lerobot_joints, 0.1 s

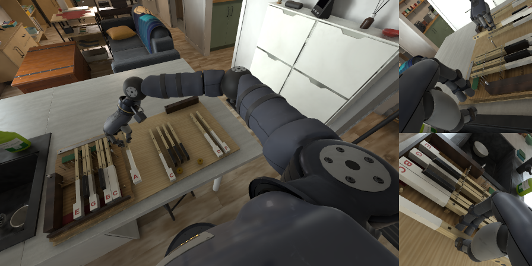R joints 80 25 -88 84 102 -52 -33, 541 20 1030, -1 3 -100, 10 99 3, 6, tips 14 36 125, 24 57 126, 6 58 125, -10 42 56, -22 42 51. L joints 73 75 -68 70 137 -80 -78, 520 441 1132, 11 -27 -96, -35 89 -29, 14, tips 15 -32 124, 23 -61 125, 6 -61 125, -10 -40 66, -21 -39 59. Torso joints 794. Base. Camera 113 -41 1499, 51 -34 -79, -55 -83 0
{"right_j1.pos": 80.1, "right_j2.pos": 25.4, "right_j3.pos": -88.3, "right_j4.pos": 84.4, "right_j5.pos": 101.8, "right_j6.pos": -52.5, "right_j7.pos": -32.7, "right_grip.pos": 7, "right_thumb_x.pos": 14.4, "right_thumb_y.pos": 36.0, "right_thumb_z.pos": 124.5, "right_index_x.pos": 23.6, "right_index_y.pos": 57.0, "right_index_z.pos": 125.7, "right_middle_x.pos": 5.8, "right_middle_y.pos": 57.8, "right_middle_z.pos": 125.1, "right_ring_x.pos": -10.5, "right_ring_y.pos": 42.1, "right_ring_z.pos": 56.3, "right_little_x.pos": -21.9, "right_little_y.pos": 41.9, "right_little_z.pos": 51.2, "left_j1.pos": 73.1, "left_j2.pos": 74.9, "left_j3.pos": -68.4, "left_j4.pos": 69.7, "left_j5.pos": 136.7, "left_j6.pos": -80.0, "left_j7.pos": -78.3, "left_grip.pos": 15, "left_thumb_x.pos": 14.8, "left_thumb_y.pos": -32.2, "left_thumb_z.pos": 124.4, "left_index_x.pos": 23.4, "left_index_y.pos": -61.2, "left_index_z.pos": 125.4, "left_middle_x.pos": 5.8, "left_middle_y.pos": -61.3, "left_middle_z.pos": 124.9, "left_ring_x.pos": -9.8, "left_ring_y.pos": -40.3, "left_ring_z.pos": 66.1, "left_little_x.pos": -21.5, "left_little_y.pos": -39.4, "left_little_z.pos": 59.5, "t1.pos": 794.3, "forward.pos": 0.0, "left.pos": 0.0, "turn_left.pos": 0.0}

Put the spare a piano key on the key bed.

{"right_j1.pos": 81.9, "right_j2.pos": 15.7, "right_j3.pos": -89.6, "right_j4.pos": 77.5, "right_j5.pos": 101.1, "right_j6.pos": -51.2, "right_j7.pos": -29.4, "right_grip.pos": 0, "right_thumb_x.pos": 16.8, "right_thumb_y.pos": 51.9, "right_thumb_z.pos": 119.0, "right_index_x.pos": 22.0, "right_index_y.pos": 48.6, "right_index_z.pos": 122.8, "right_middle_x.pos": 5.5, "right_middle_y.pos": 51.2, "right_middle_z.pos": 122.2, "right_ring_x.pos": -10.7, "right_ring_y.pos": 42.4, "right_ring_z.pos": 56.0, "right_little_x.pos": -21.3, "right_little_y.pos": 41.0, "right_little_z.pos": 51.8, "left_j1.pos": 72.9, "left_j2.pos": 75.0, "left_j3.pos": -68.4, "left_j4.pos": 69.6, "left_j5.pos": 136.8, "left_j6.pos": -80.0, "left_j7.pos": -78.5, "left_grip.pos": 14, "left_thumb_x.pos": 15.0, "left_thumb_y.pos": -32.8, "left_thumb_z.pos": 124.4, "left_index_x.pos": 23.3, "left_index_y.pos": -61.1, "left_index_z.pos": 125.4, "left_middle_x.pos": 5.8, "left_middle_y.pos": -61.4, "left_middle_z.pos": 124.9, "left_ring_x.pos": -9.8, "left_ring_y.pos": -40.3, "left_ring_z.pos": 65.6, "left_little_x.pos": -20.7, "left_little_y.pos": -38.9, "left_little_z.pos": 59.6, "t1.pos": 794.9, "forward.pos": 0.0, "left.pos": 0.0, "turn_left.pos": 0.0}
